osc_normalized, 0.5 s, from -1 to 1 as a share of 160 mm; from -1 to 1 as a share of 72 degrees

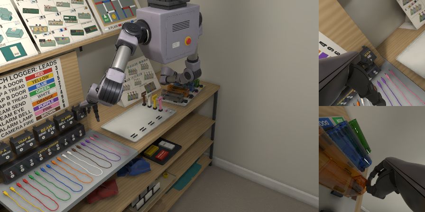R 268 -463 92, -52 -23 -82, 11 -97 21, 3, tips 15 35 124, 22 60 125, 5 45 63, -12 43 55, -28 40 51. L 246 377 204, 0 0 -100, -100 0 0, 96, tips 15 12 123, 26 -105 124, 5 -106 125, -16 -106 122, -40 -102 103. Base. Camera -1077 1075 1060, 64 -59 -49, -69 -73 -2

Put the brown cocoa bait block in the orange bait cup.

[0.000, 0.000, 0.000, 0.000, 0.000, 0.000, 0.90, -0.014, -0.060, 0.015, 0.006, 0.062, 0.021, 0.000, 0.000, 0.000, 0.000, 0.000, 0.000, 0.000, 0.000, 0.000, 0.000, 0.000, 0.000, 0.000, 0.000, 0.000, -1.00, 0.000, 0.000, 0.000, 0.000, 0.000, 0.000, 0.000, 0.000, 0.000, 0.000, 0.000, 0.000, 0.000, 0.000, 0.000, 0.000, 0.000, 0.000]
